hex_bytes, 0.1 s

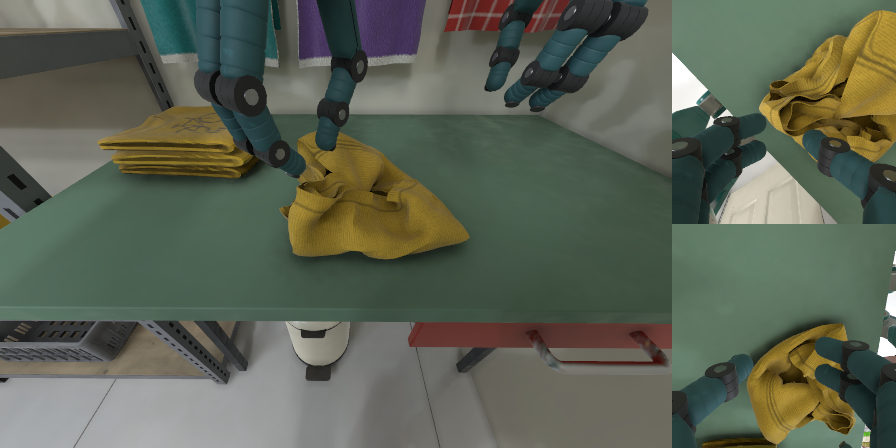R 168 43 250, -13 99 0, -7 -1 -100, 46, tips 0 -32 145, 12 31 147, -12 31 147. L -23 67 168, 0 100 0, 67 0 74, 27, tips 0 23 145, 12 -21 147, -12 -21 147. Base. Head 0 42. Camera 1045, 0 67 74, 100 0 0

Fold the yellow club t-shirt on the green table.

800800800800800800A138008008008008008008008008007F27FC82D802800735C9D800800800800800800800800800800800800800800
